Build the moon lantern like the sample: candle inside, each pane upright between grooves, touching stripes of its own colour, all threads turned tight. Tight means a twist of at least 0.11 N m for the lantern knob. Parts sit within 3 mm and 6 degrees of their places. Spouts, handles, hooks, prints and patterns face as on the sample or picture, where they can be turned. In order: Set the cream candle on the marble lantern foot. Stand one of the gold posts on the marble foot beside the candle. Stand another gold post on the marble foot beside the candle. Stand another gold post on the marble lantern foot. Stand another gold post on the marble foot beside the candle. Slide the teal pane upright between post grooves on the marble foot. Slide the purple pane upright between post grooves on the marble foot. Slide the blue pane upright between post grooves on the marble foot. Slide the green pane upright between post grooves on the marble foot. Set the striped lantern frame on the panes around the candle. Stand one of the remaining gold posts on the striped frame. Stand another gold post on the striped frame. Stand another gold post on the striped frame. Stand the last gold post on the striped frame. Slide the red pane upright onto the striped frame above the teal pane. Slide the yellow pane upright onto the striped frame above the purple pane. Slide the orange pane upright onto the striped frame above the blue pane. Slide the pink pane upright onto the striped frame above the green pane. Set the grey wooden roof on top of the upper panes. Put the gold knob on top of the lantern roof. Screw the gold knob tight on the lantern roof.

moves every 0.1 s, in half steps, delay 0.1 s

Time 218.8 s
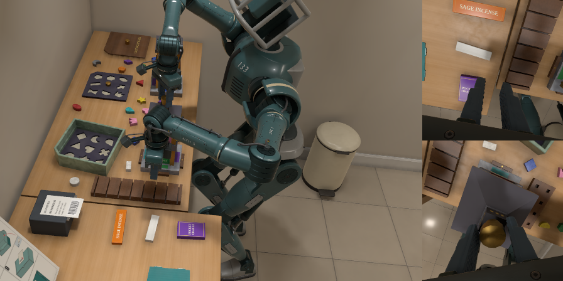C542 R491741554500600500435500576037e497678629 L489757486500600500503500600021e558705456

R500502500498392499500
R500502500498392499500
R500500500500390500500e489522501
R500500500500390500500
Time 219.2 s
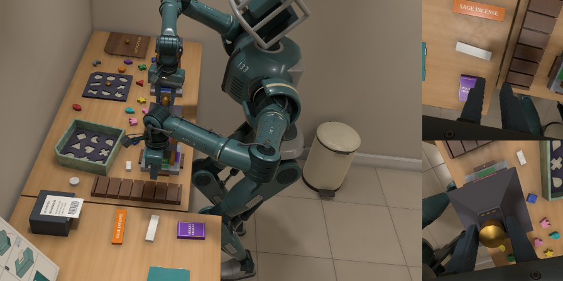C542 R491741554501600499400501506037e493684630 L489758486500600500503500600021e558705456

R500500500500392500500
R498500499500392500500
R500500500500392500500
R500500500498392499500e493518499
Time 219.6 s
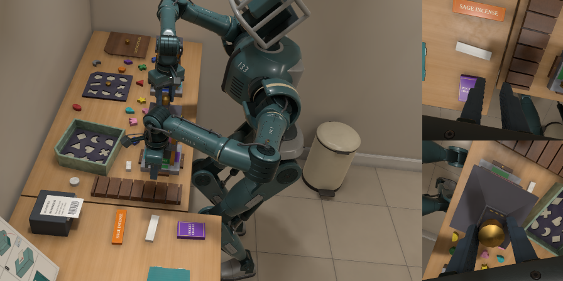C542 R491741554500600500427500432037e491689629 L489758486500600500503500600021e558705456

R500500500498392499500
R500500500500392500500
R501500498500392500500
R500500500500390500500
